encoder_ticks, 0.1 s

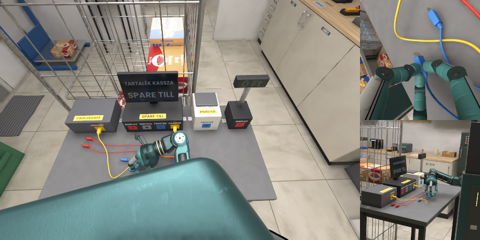R joints -82 10 95 84 -102 108, -75 336 51, -66 -9 -75, 75 -3 -66, 6, tips 0 -8 151, 12 7 153, -11 6 154. Torso joints 639. Base. Head 74 54. Camera 49 70 724, 16 56 -81, 96 -27 0
1116,2163,3125,3006,883,3281,6,0,-8,151,12,7,153,-11,6,154,639,0,0,2048,2895,2667

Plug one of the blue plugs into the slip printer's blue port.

1117,2153,3168,2987,891,3300,0,0,-4,149,0,0,147,1,-1,147,639,0,0,2048,2893,2667
